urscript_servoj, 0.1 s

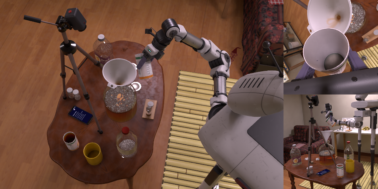R joints 52 88 -46 107 -67 98 57, 677 64 479, 14 56 -82, 16 -83 -54, 64. Torso joints 672. Base. Camera 45 622 1639, 38 -33 -86, -65 -76 0
servoj([0.9101, 1.5389, -0.8111, 1.8646, -1.1670, 1.7059, 0.9910])
rq_move(108)
set_torso([0.672])
set_base([0.000, 0.000, 0.0000])

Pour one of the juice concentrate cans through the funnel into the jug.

servoj([1.0423, 1.4265, -0.8223, 1.9181, -1.2446, 1.6835, 0.7854])
rq_move(130)
set_torso([0.670])
